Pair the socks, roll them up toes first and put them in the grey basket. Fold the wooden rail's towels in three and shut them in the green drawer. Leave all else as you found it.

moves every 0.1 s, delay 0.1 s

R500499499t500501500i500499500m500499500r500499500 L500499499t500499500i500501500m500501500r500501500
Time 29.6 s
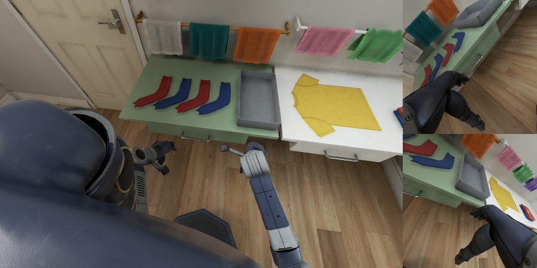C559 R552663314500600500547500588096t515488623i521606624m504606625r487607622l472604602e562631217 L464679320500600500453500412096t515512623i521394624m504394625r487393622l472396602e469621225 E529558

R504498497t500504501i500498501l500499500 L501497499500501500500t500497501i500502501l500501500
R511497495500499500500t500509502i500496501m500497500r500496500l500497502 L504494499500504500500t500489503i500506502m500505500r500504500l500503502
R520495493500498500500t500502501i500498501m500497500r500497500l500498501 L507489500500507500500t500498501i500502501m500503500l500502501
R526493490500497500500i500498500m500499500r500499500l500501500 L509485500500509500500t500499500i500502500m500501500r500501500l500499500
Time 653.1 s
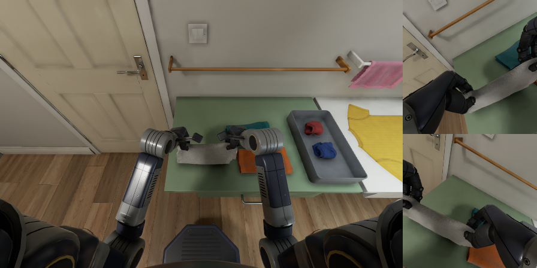C556 R531642327479598496499504600002t516539623i521556625m504556625r488550620l473553609e557632238 L489644327521598497501496400002t515460623i521442625m504443625r487447620l473446609e452632239 E500555

R500509487498500500500 L499508487498500500500
R500508487 L500508487
R500508488499499500500 L500508488499500500500
R500509487 L500508487499500500500
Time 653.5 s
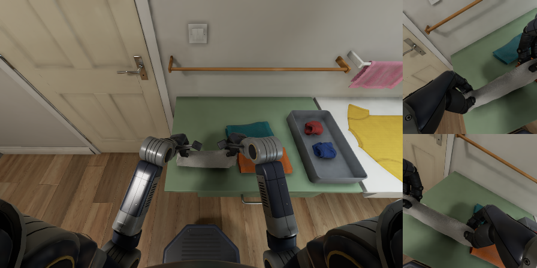C556 R531646322479598494499506600002t516539623i521556625m504556625r488550620l473553609e558632231 L489648321521598495501494400002t515460623i521442625m504443625r487447620l473446609e450632233 E500555

R500509487499500500500 L500508487499500500500
R500508487498500500500 L500507487498500500500
R500508488 L500507488
R500507490499500500500 L500506490
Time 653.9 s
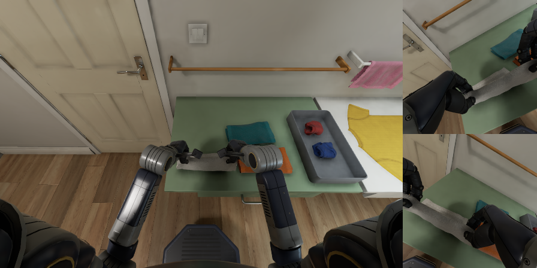C556 R531650317479597492499508600002t516539623i521556625m504556625r488550620l473553609e560631225 L489651316521597492501492400002t515460623i521442625m504443625r487447620l473446609e449632228 E500555

R500505492 L500505492499500500500
R500503494 L500503494
hold
hold
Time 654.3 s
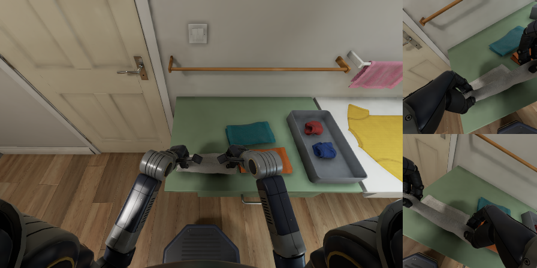C556 R531653314479597491499508600002t516539623i521556625m504556625r488550620l473553609e561631223 L489654313521597491501491400002t515460623i521443625m504443625r487447620l473446609e448631226 E500555

R500499499
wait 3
R500501501499500500500 L499500501
R499502504498500500500 L498501503499500500500
R498503507497500500500 L498502506497500500500
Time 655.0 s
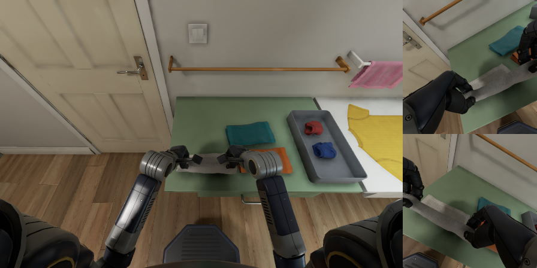C556 R531653314479597491499509600002t516539623i521556625m504556625r488550620l473553609e561631223 L489654314521597491501491400002t515460623i521443625m504443625r487447620l473446609e448631226 E500555

R498503509496500499500 L498503508496499500500
R498504510496499499500 L497504509496499500500
R497505510496499500500 L497505509496499500500
R498505510496499500500 L497505509496499500500
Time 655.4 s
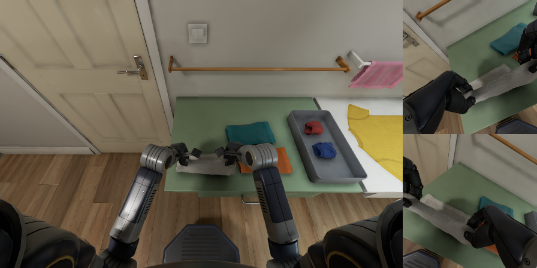C556 R530655318480597485498515599002t516539623i521556625m504556625r488550620l473553609e558632232 L488656318521597486502485401002t515460623i521443625m504443625r487447620l473446609e450632232 E500555

R498505510496499500500 L497504509496499501500
R498506510495500500500 L498505509495500500500
R498506510495500500500 L498506509495500500500
R498506510495499500500 L497506509496499500500
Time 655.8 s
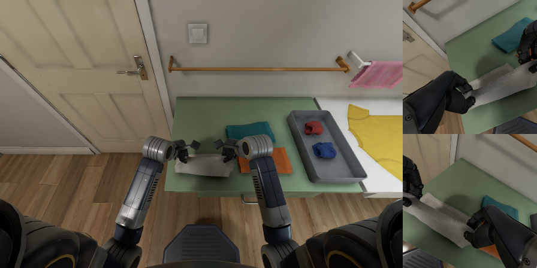C556 R529658323480595477497523597002t516539623i521556625m504556625r488550620l473553609e557632240 L486658322521595479503478403002t515460623i521443625m504443625r487447620l473446609e452632239 E500555

R498506509495499500500t502522491 L498506509496499500500
R498507509496500500500 L498506508495499500500
R498507509496500499500 L498506507495499500500
R498507509496499499500 L498507508496499500500
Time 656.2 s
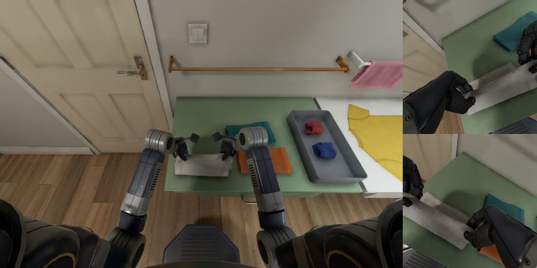C556 R528660327480594471496529596002t516539624i521556625m504556625r488550620l473553609e555632245 L486661325522594473504472404002t515460623i521443625m504443625r487447620l473446609e453632244 E500555

R498507508496499500500l500499500 L498507508496500500500
R498508508496500500500 L498507507496500500500
R498508508496500500500 L498507507496499500500
R498508508496499500500 L498508507496499500500
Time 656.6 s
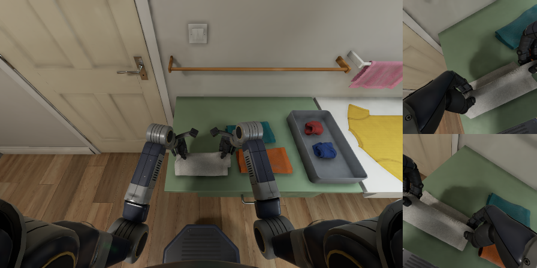C556 R527664331481592464496535593002t516539624i521556625m504556625r488550620l473552609e554631252 L485664329522592467505465406002t515460623i521443625m504443625r487447620l473446609e454631249 E500555

R499508508496499500500l500501500 L498508507497499499500
R499509507497500500500 L498508506497499499500
R498509506498500500500 L498509506497500500500
R498510506498500500500 L499510506497500500500
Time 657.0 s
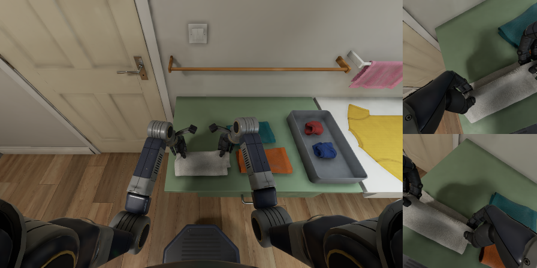C556 R526668334482589458495542591002t516539624i521556625m504556625r488550620l473553609e553630258 L484668332523589461506459409002t515460623i521443625m504443625r487447620l473446609e455630254 E500555

R499510506497500500500l500499500 L499509506498500500500
R500510506497500500500 L499510506498500500500
R499510506498500499500 L499510505498499500500
R499510505498500499500 L499510505498499500500
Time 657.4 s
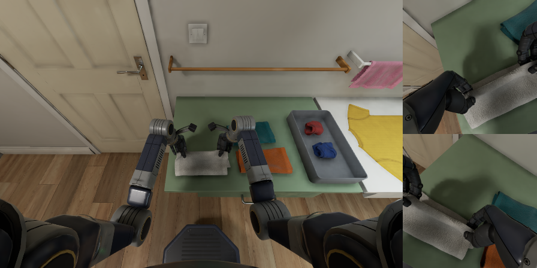C556 R526673337482587455495545589002t516539624i521556625m504556625r488550620l473552609e552628262 L484672335523588458505456410002t515460623i521443625m504443625r488447620l473446609e456630257 E500555

R499510505498499500500 L499511505498500500500
R500510504 L499510505
R500510504 L499510504499500500500
R500510504499500500500 L500510503
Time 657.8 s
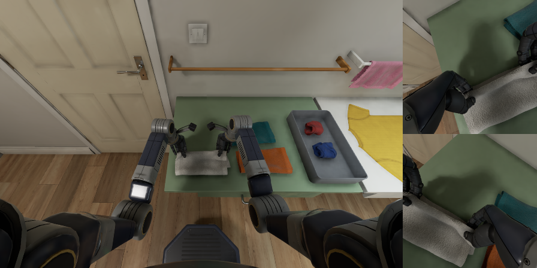C556 R525677340483586452494548588002t516539624i521556625m504556625r488550620l473552609e552627265 L483677337524586456506453412002t515460623i521443625m504443625r488447620l473446609e456629260 E500555

R500509503 L500509503
R500507502 L500507502
R500505501 L499504501499499500500
R500502500 L500502500
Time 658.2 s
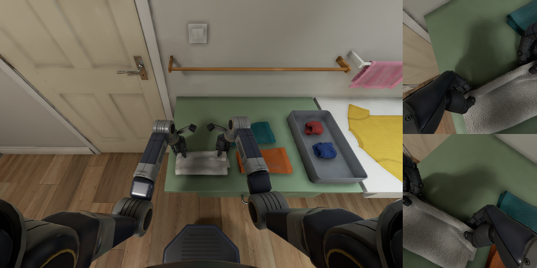C556 R525682341482585451494549587002t516539624i521556625m504556625r488550620l473552609e551626267 L483681339524586455506453412002t515460623i521443625m504443625r488447620l473446609e456628262 E500555

L500500499500500500500
hold
hold
R500500500502500500500 L500500499502500500500
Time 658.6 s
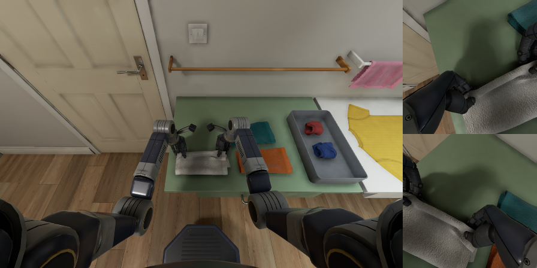C556 R525682342483586451494548587002t516539624i521556625m504556625r488549620l473552609e551626267 L483682339524586454506452413002t515460623i521443625m504443625r488447620l473446609e456628262 E500555

R500499500504500500500r500501500l500501500 L500500500504500500500
R500499499506500500500t501516494i500491497m500495499r500502501l499502500 L500500500507500501500t502485494i500509497m500504498r500499501l500499500
R500499499508500500500t500505498i500498499m500500499r500507501l500506500 L500499500509500501500t501497499i500503499m501500500r500496501l499495500
R500499500510500501500t499497500i500503500m500503500r499509501l500506500 L500499500510500501500t500505501i500499500m500498500r500494501l500495500
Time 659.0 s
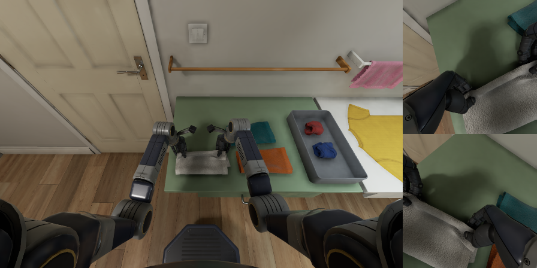C556 R525682342482589457494542590003t516539624i521556625m504556625r488551620l473553609e552628263 L483682340523589461507459409002t515460623i521442625m504443625r487446621l473446609e456629258 E500555

R500499500511500501500t499494500i500504500m500505500r499509501l500507500 L500499500510500501500t500508501i500496500m500496500r500493501l499492500
R500500501511500501500t499493501i500505501m500505501r500506501l500507500 L500500500510500500500t500508501i500496500m500496500l500493500
R499500501510499501500t499492501i500505501m500505501r500505500l499507500 L500500501510500500500t500507501i500495501m500496501r500496500l500494500
R499499501508500500500t499492500i500504500m500504500r500504500l500506500 L499500501508500501500t500504500i500496500m500496500r500496500l500495500
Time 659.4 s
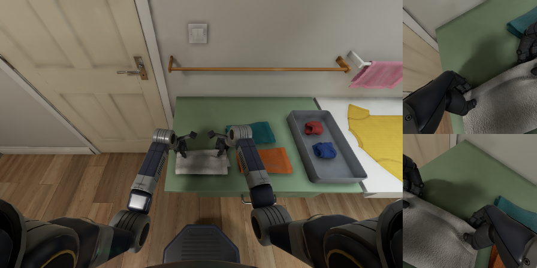C556 R525682344481594472493527596014t515532624i521561626m504562625r487561622l473562609e553630255 L483683341523594475507473404014t515468624i521439625m504439625r487439622l472437609e455631251 E500555

R500500501507500500500t499493500i500503500r500504500l500504500 L500499502507500500500t500503500i500496500m500496500r500495500l500496500
R500500502506500501500t500496500i500504500m500504500r500505500l500505500 L500500502506500500500t500504500i500496500m500496500r500495500l500496500
R500500501506500501500i500504500m500504500r500505500l500504500 L500500502506500501500m500496500l500496500
R500500502506500500500t501497500i500505500m500505500r500505500l500505500 L500500502506500501500t500505500i500496500m500495500r500496500l500495500
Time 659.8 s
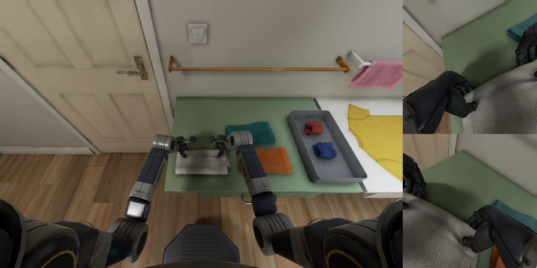C556 R525683345480596482493517598026t515525624i521566626m504566625r487567621l473569609e554631252 L483683342522596485507483402024t515473624i521433625m504434625r487433622l473431609e454632247 E500555

R500500502506500500500 L500500501506500500500t500503500m500497500
R500499502505500500500t500495500i500505500m500505500r500505500l500505500 L500500502505500500500t500505500i500495500m500495500r500495500l500495500
R500500502504500500500t500496500m500503500 L500499503504500500500m500497500l500497500
R500500503503500500500t500493500i500505500m500505500r500505500l500506500 L500499503503500500500t500506500i500494500m500494500r500494500l500495500
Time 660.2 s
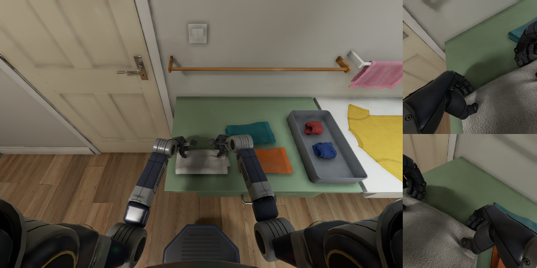C556 R525683346480597489493510599034t515522624i521571626m504571625r487571622l473573609e555631250 L483683344521597492507491401032t515477624i521430625m504429625r487429622l473427609e454632246 E500555

R500500504503500500500l500503500 L499500503503500500500t500503500i500497500m500497500r500497500l500497500
R500499504503500501500t500492499i500506500m500506500r500505500l500505500 L499499503503500500500t500506500i500494500m500494500r500494500l500494500
R500499502503500501500t499495499i500504500m500504500 L500499502503500500500t500503500i500497500m500497500r500497500l500497500
R500499501503500500500t499494499i500505500m500505500r500505500l499505500 L500499501t500506500i500495500m500495500r500495500l500495500
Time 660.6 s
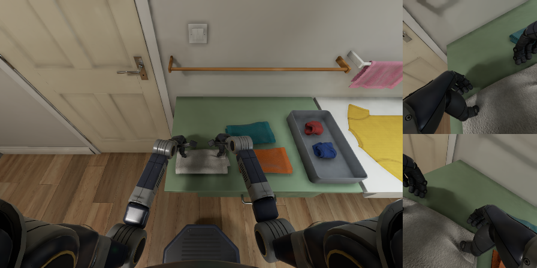C556 R525683348480598494493505600048t515514624i521576626m504576625r487577622l473579609e555632249 L482683346521598497507495400043t515482625i521424625m504424625r487424622l473421609e453632245 E500555

R500497500m500502500r500503500 L500500500502500500500t500504500
R500491499502500500500t499498500l500502500 Lr500497500
R500484498t500500501i500499500r500499500l500498500
R499483496501500500500t500507501i500497500m500499500r500494500l500493500 L500499499
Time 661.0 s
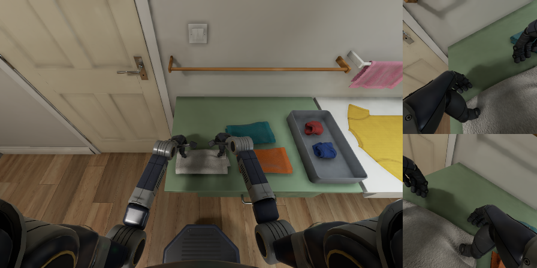C556 R525680349480598497493501600057t515509623i521581626m504580625r487581622l472584609e555632248 L482683347521598500507498400053t515487625i521419625m504419625r487419622l473416609e453632244 E500555

R500486496501501500500t500506501m500496500r500497500l500497500
R500491494501501500500t500506500i500497500r500498500l500499500
R500494492502501500500m500499500r500496500l500496500
R500496489502502500500t501511499i500493499m500497499r500497500l500497500
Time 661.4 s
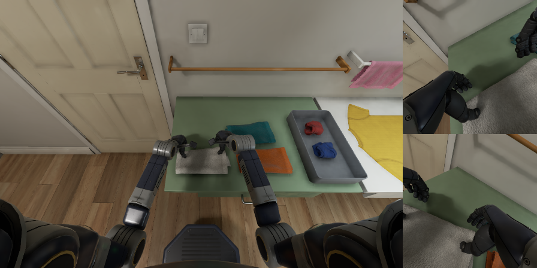C556 R525675347480598499494500600048t515514624i521578626m504577625r487577622l473579609e555632246 L482683347521598500507498400053t515488625i521419625m504419625r487418622l473416609e453632244 E500555

R500497486t500505500i500494500m500495500r500495500l500495500
R501497483501502500500t500504500
R501498481502502500500t500503500i500496500m500496500r500495500l500496500
R500498480t500503500m500496500r500497500l500497500
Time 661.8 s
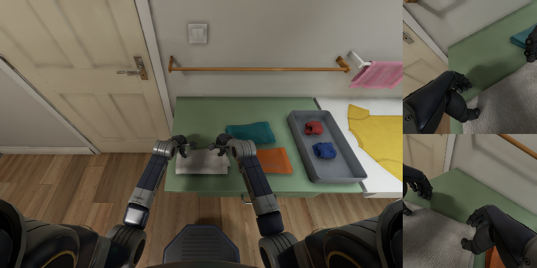C556 R525674342480598502497498600036t515521624i521572626m504573625r487572622l473574609e557632240 L482683347521598500507498400053t515488625i521419625m504419625r487418622l473416609e453632244 E500555

R500498480501501500500t500503500i500496500m500495500r500497500l500497500
R501499483t500501500i500499500m500499500l500498500
R500500487501501500500t500508498i500495499m500499499
R500500493t500502500i500499500m500499500
